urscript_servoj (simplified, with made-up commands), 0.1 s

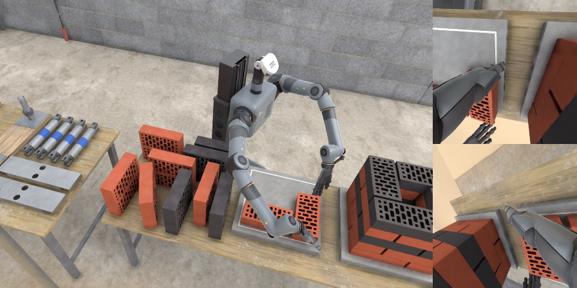R joints 58 79 -82 51 -10 56 -107, 704 -451 197, 61 79 2, 18 -12 -98, 27, tips 58 103 74, 33 140 100, 6 153 101, -22 145 96. L joints 115 16 -129 65 -19 23 8, 664 -186 159, 77 -53 -35, 45 7 89, 28, tips 58 -103 74, 33 -143 97, 6 -153 101, -22 -143 98. Torso joints 431. Base. Camera 636 -1321 1455, -37 59 -72, 82 57 5
right: servoj([1.0171, 1.3764, -1.4331, 0.8987, -0.1755, 0.9716, -1.8737])
right: rq_move(183)
right: set_thumb([0.058, 0.103, 0.074])
right: set_index([0.033, 0.140, 0.100])
right: set_middle([0.006, 0.153, 0.101])
right: set_ring([-0.022, 0.145, 0.096])
left: servoj([2.0150, 0.2774, -2.2543, 1.1345, -0.3362, 0.4024, 0.1382])
left: rq_move(180)
left: set_thumb([0.058, -0.103, 0.074])
left: set_index([0.033, -0.143, 0.097])
left: set_middle([0.006, -0.153, 0.101])
left: set_ring([-0.022, -0.143, 0.098])
set_torso([0.431])
set_base([0.000, 0.000, 0.0000])

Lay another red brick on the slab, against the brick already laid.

right: servoj([0.9759, 1.3948, -1.4116, 0.9563, -0.1213, 0.9956, -1.8324])
right: rq_move(185)
right: set_index([0.033, 0.143, 0.096])
right: set_ring([-0.020, 0.122, 0.115])
left: servoj([2.0477, 0.2490, -2.2771, 1.1774, -0.3186, 0.2903, 0.2508])
left: set_index([0.033, -0.142, 0.097])
left: set_ring([-0.019, -0.116, 0.118])
set_base([0.000, 0.000, 0.0005])
